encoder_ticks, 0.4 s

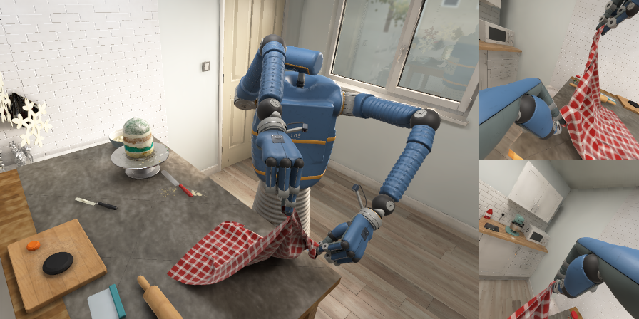R joints 141 -14 -7 74 85 -10 -72, 977 -129 430, 46 6 -89, 88 11 46, 0, tips 27 62 199, 30 86 201, 11 72 101, -19 69 90. L joints 105 27 41 83 67 -13 -79, 824 32 106, -7 -77 -64, -99 13 -5, 0, tips 15 -65 197, 32 -79 199, 11 -72 102, -19 -69 90. Torso joints 327. Camera 1649 -243 960, -86 -3 -50, -6 100 5
3657,1883,1968,2892,3018,1933,1227,0,27,62,199,30,86,201,11,72,101,-19,69,90,3247,2360,2515,2988,2812,1898,1151,0,15,-65,197,32,-79,199,11,-72,102,-19,-69,90,327

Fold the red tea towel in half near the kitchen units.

3769,1760,1952,2973,2711,1896,1668,0,29,91,188,35,59,190,11,72,101,-19,69,90,3249,2326,2452,2956,2815,1799,1221,0,28,-90,189,35,-57,190,11,-72,101,-18,-68,90,326
